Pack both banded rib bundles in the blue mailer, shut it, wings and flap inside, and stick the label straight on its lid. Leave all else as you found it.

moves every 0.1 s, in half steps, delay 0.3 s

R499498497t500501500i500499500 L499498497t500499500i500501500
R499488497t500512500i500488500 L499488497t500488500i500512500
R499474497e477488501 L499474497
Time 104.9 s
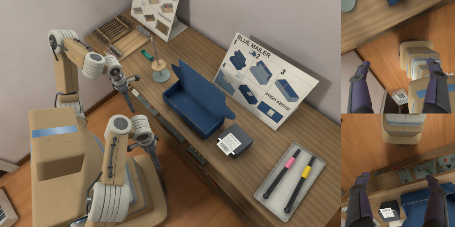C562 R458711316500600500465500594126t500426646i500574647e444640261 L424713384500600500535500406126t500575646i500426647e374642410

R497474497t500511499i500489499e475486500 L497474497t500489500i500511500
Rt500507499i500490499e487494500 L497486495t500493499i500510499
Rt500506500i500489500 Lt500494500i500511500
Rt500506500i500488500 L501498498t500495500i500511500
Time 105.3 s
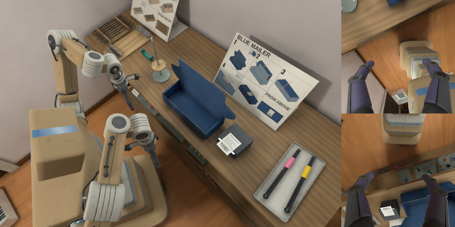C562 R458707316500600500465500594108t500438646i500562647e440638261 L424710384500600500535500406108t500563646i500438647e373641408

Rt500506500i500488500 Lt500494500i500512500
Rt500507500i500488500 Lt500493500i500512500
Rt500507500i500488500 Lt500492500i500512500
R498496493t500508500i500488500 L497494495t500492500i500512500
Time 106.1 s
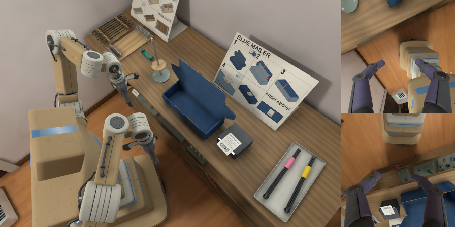C562 R458707316500600500465500594064t500455646i500535647e440638260 L424709384500600500535500406065t500546646i500464647e373640408

Rt500512500i500495500 Lt500488500i500505500
R499492497t500512500 L499492497t500488500i500503500
R497482497t500501500i500496499e505494506 L497482497t500498499i500504499e510496507
R497472497t500510497i500482494e508484507 L497472497t500490497i500519494e513486511
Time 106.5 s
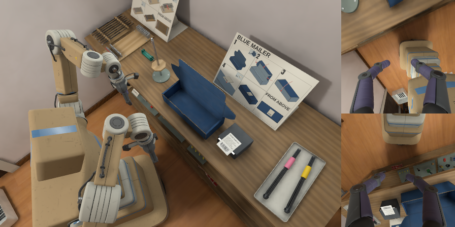C562 R458707316500600500465500594042t500467646i500525647e440638260 L424709384500600500535500406043t500534646i500474647e373640408

R499462497t500502499i500497499e506472508 L499462497t500498499i500503499e509470505
R499454497t500512497i500487496e499466510 L499454497t500488497i500514495e503458497
R497446497501500498500t500498502i500508503e494462513 L499444497t500501502i500493503e501452492
R497446497t500500502i500508503e492464512 L499444497t500500502i500492503e499452489
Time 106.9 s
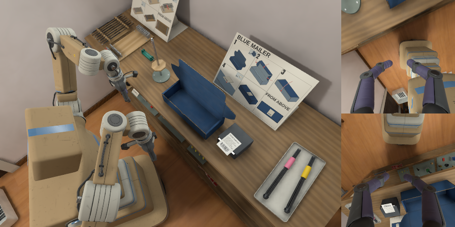C562 R457702316500600500465500594025t500474645i500516644e440636261 L423705384500600500535500406026t500526645i500484644e374639409

R499450497i500510503e493464510 L499450497e501456492
R499458497e498466508 L499458497e503460499
R499462496e499466508 L499458497i500498500e503460499
R499458496e498464508 L499456496501500498500e501458496
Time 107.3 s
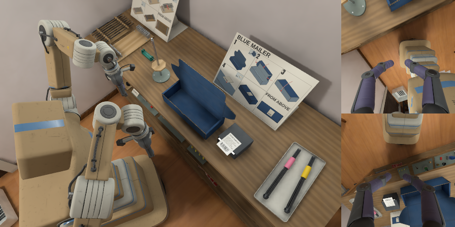C562 R457690316501600500465500594029t500476646i500521646e439625262 L423693384500600500535500406028t500524646i500479647e374626407

R499458497e498464508 L499456496e501460498
R499458497e498464508 L499458497e503460497
R499456497e496462507 L499454497e503458497
R499454497e494460506 L499454497e504456495
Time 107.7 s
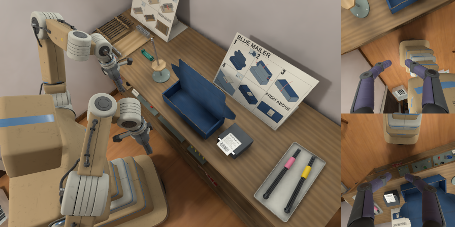C562 R457683316501600500465500594030t500476646i500523647e439619263 L423685384500600500535500406030t500524646i500477647e373620406

R499456496e496460507 L499454497e503456497
R499458496e499462504 L499458497e505458497
R499458497e496460505 L499456497e505458497
R499458497e496460505 L499456497e505458497
